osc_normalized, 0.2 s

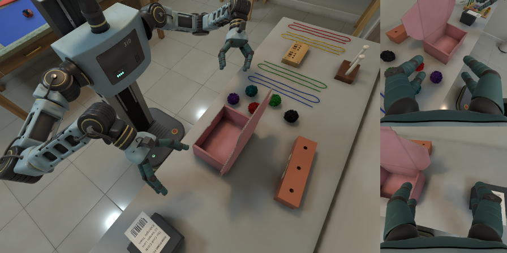R 550 -236 193, 73 15 -67, 21 -98 0, 112, tips 19 -66 131, 19 66 131, -19 66 131, -19 -66 131. L 493 218 179, 42 -76 -51, -84 -54 11, 73, tips 19 44 131, 19 -45 131, -19 -45 131, -19 45 131. Base. Camera 719 -317 688, -35 37 -86, 80 59 -7

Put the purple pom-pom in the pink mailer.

[0.000, 0.000, 0.000, 0.000, 0.000, 0.000, -1.00, 0.000, 0.000, 0.000, 0.000, 0.000, 0.000, 0.000, 0.000, 0.000, 0.000, 0.000, 0.000, 0.001, -0.020, -0.057, 0.063, 0.054, 0.211, -0.16, 0.000, -0.019, 0.000, 0.000, 0.024, 0.000, 0.000, 0.024, 0.000, 0.000, -0.024, 0.000, 0.000, 0.000, 0.000]
